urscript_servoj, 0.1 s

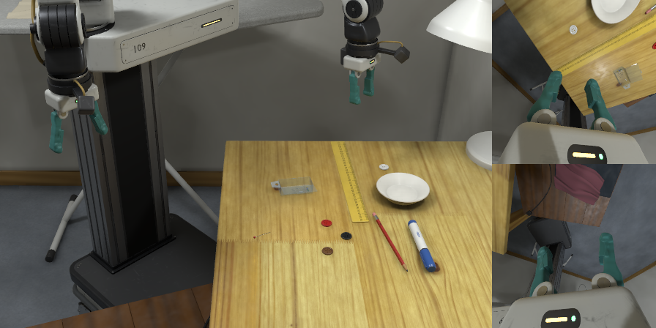R joints 37 19 2 121 -1 39 -34, 346 -378 251, 0 0 -100, 0 -100 0, 72. L joints 5 41 -1 104 2 29 -3, 488 220 170, 9 1 -100, 6 -100 0, 36. Torso joints 722. Camera 1243 -843 814, -61 58 -54, 69 72 -1
servoj([0.6420, 0.3354, 0.0345, 2.1200, -0.0169, 0.6858, -0.5962]) # right
rq_move(0) # right
servoj([0.0792, 0.7231, -0.0226, 1.8151, 0.0296, 0.5146, -0.0563]) # left
rq_move(128) # left
set_torso([0.722])

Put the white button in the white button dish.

servoj([0.6419, 0.3357, 0.0343, 2.1195, -0.0173, 0.6869, -0.5959]) # right
servoj([0.0954, 0.9025, -0.0218, 1.6510, 0.0364, 0.4644, -0.0578]) # left
